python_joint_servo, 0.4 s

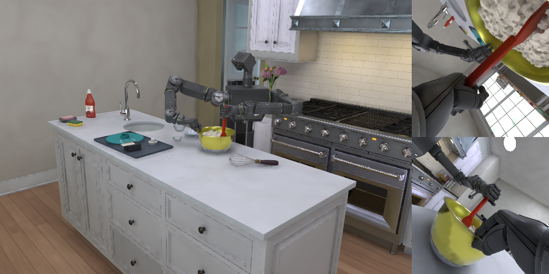R joints 21 114 -54 105 17 61 59, 374 -386 110, 30 53 -79, 39 69 61, 0, tips 13 29 105, 21 40 105, 5 44 105, -8 37 47, -18 35 42. L joints 89 5 -88 98 14 -17 -16, 470 -271 228, 78 -63 -3, 63 77 5, 0, tips 29 -55 86, 17 -35 53, 5 -34 53, -8 -32 49, -18 -31 46. Torso joints 702. Base. Camera 2445 -728 711, -94 17 -29, 18 98 2
right.servo_j([0.373, 1.982, -0.940, 1.836, 0.290, 1.073, 1.034])
right.gripper.move(0.000)
right.move_thumb(0.013, 0.029, 0.105)
right.move_index(0.021, 0.040, 0.105)
right.move_middle(0.005, 0.044, 0.105)
right.move_ring(-0.008, 0.037, 0.047)
right.move_little(-0.018, 0.035, 0.042)
left.servo_j([1.557, 0.092, -1.542, 1.715, 0.250, -0.303, -0.279])
left.gripper.move(0.000)
left.move_thumb(0.029, -0.055, 0.086)
left.move_index(0.017, -0.035, 0.053)
left.move_middle(0.005, -0.034, 0.053)
left.move_ring(-0.008, -0.032, 0.049)
left.move_little(-0.018, -0.031, 0.046)
torso.move(0.702)
base.move(0.000, 0.000, 0.000)

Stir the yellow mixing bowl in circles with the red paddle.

right.servo_j([0.375, 1.982, -0.944, 1.836, 0.294, 1.074, 1.032])
right.gripper.move(0.006)
right.move_thumb(0.013, 0.026, 0.105)
right.move_index(0.019, 0.044, 0.105)
right.move_middle(0.005, 0.046, 0.105)
left.servo_j([1.812, 0.090, -1.563, 1.676, 0.451, -0.265, -0.224])
left.move_index(0.017, -0.036, 0.053)
left.move_ring(-0.009, -0.033, 0.048)
left.move_little(-0.019, -0.036, 0.042)
